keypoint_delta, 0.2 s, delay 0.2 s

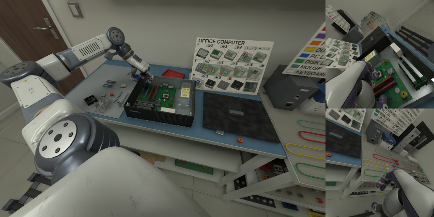R 453 322 -9, 0 100 0, 71 0 70, 37, tips 15 20 124, 24 73 125, 6 73 125, -10 40 66, -22 39 60. L -105 374 519, 0 100 -1, -98 0 20, 27, tips 15 -16 110, 17 -72 107, 6 -44 74, -10 -40 66, -22 -39 60. Base. Head 45 48. Camera 508, 0 74 67, 100 0 0

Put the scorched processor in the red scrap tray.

R500500500497500498503500504t500500500i500500500m500500500r500500500l500500500 L607507520505500500496499502t502495496i500500500m500500500r500500500l500500500 B500500500 E499500
